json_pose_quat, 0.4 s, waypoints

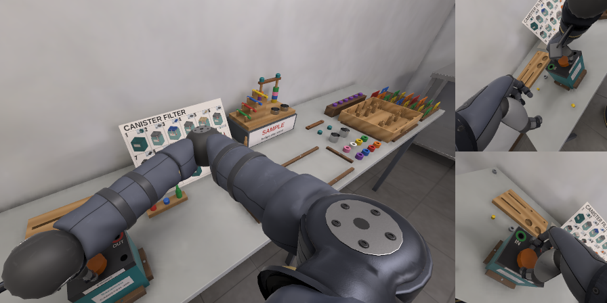R 445 -4 177, 0 0 -100, 98 -22 0, 27, tips 16 17 124, 15 72 125, 6 46 62, -10 43 56, -22 42 51. L 420 201 292, 0 0 -100, -76 65 0, 28, tips 15 -17 124, 15 -77 125, 7 -44 74, -10 -40 66, -21 -39 59. Base. Head -49 39. Camera 107 -64 629, 51 -58 -63, -75 -66 0
{"right": {"position": [0.445, -0.004, 0.177], "rotation": [0.000, 0.781, 0.624, -0.001], "gripper": 0.027, "thumb": [0.016, 0.017, 0.124], "index": [0.015, 0.072, 0.125], "middle": [0.006, 0.046, 0.062], "ring": [-0.010, 0.043, 0.056], "little": [-0.022, 0.042, 0.051]}, "left": {"position": [0.420, 0.201, 0.292], "rotation": [0.001, 0.419, -0.908, 0.000], "gripper": 0.028, "thumb": [0.015, -0.017, 0.124], "index": [0.015, -0.077, 0.125], "middle": [0.007, -0.044, 0.074], "ring": [-0.010, -0.040, 0.066], "little": [-0.021, -0.039, 0.059]}, "base": [0.000, 0.000, 0.000], "head": [-0.849, 0.680]}

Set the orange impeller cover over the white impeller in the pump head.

{"right": {"position": [0.443, -0.005, 0.177], "rotation": [0.002, 0.640, 0.769, 0.000], "gripper": 0.033, "thumb": [0.015, 0.012, 0.124], "index": [0.015, 0.077, 0.125], "ring": [-0.011, 0.043, 0.055]}, "left": {"position": [0.420, 0.200, 0.292], "middle": [0.007, -0.044, 0.073]}}
